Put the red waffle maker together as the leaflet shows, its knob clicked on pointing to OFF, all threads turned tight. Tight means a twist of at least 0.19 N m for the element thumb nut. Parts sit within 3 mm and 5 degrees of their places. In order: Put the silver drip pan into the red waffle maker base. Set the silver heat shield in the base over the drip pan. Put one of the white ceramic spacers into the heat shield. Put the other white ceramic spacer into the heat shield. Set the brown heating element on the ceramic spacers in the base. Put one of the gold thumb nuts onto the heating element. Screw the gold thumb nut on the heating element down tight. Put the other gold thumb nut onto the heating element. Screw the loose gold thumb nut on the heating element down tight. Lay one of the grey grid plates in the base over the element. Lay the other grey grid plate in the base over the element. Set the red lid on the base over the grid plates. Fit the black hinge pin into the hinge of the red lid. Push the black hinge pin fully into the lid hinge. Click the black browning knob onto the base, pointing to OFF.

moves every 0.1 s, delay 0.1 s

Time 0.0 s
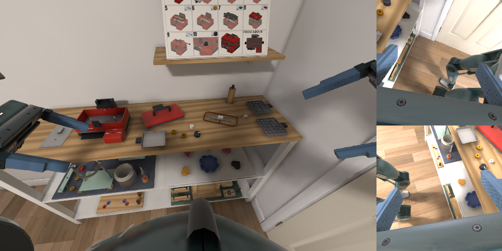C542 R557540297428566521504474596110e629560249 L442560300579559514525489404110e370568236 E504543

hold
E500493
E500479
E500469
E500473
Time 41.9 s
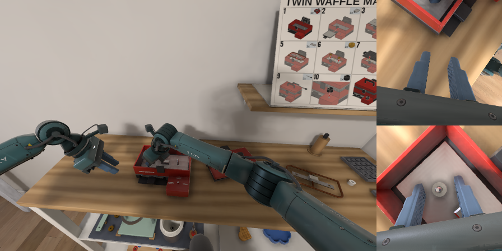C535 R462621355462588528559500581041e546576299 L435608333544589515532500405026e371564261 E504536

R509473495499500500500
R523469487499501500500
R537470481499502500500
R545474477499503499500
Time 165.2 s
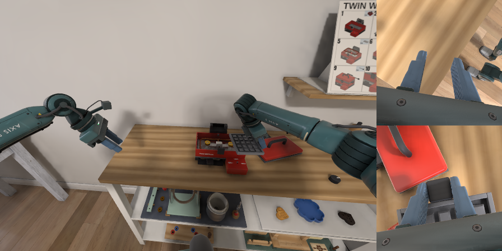C535 R578604364553585497499497400031e589553299 L437595348546588514530500405035e375555275 E504536

R469498524502506498500
R480505516502504499500
R491506509
hold
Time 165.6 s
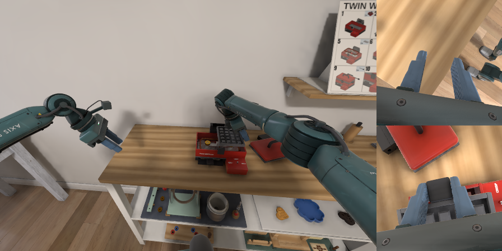C535 R566604373556583494490500401031e564552306 L437595348546588514530500405035e375555275 E504536

R500500500500500500500
hold
R500500500
hold
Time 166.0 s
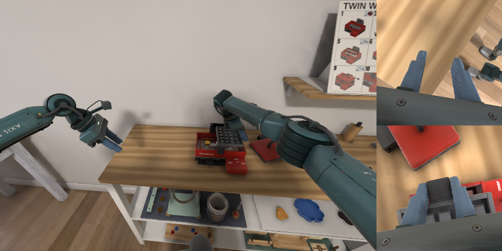C535 R566604373556583494490500401031e561552307 L437595348546588514530500405035e375555275 E504536

hold
R502499499501500501500
R504500499
R505500498502500501500
R504500498502500501500
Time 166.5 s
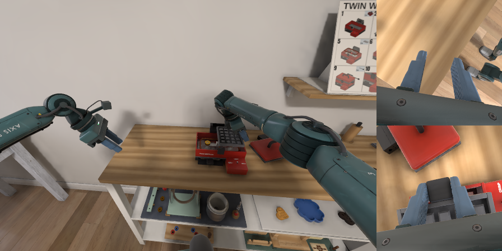C535 R567605373556583495490501401031e563552306 L437595348546588514530500405035e375555275 E504536

R505500498
R504500498501500501500
R504501499502500502500
R504501499
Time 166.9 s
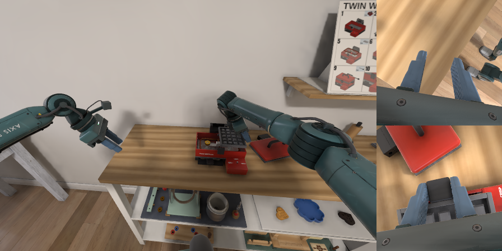C535 R569605372555583497490503401031e569553306 L437595348546588514530500405035e375555274 E504536

R503503499502500501500
R501504499
R500505499
R499504498
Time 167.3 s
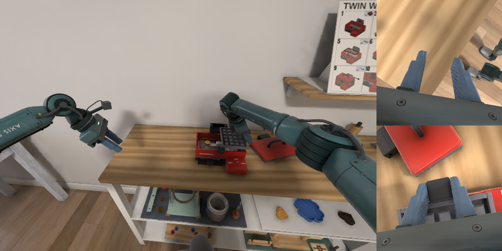C535 R570606372554584499489506401031e572554305 L437595348546588514530500405035e375555275 E504536

R499504498498500500500
R499505498497500500500
R499505499496499501500
R499505499496499501500
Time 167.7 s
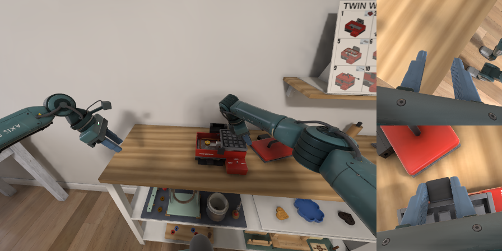C535 R570609371554584497488504401031e570555305 L437595348546588514530500405035e375555274 E504536

R499505500
R499505500
R500499500500500500500
hold
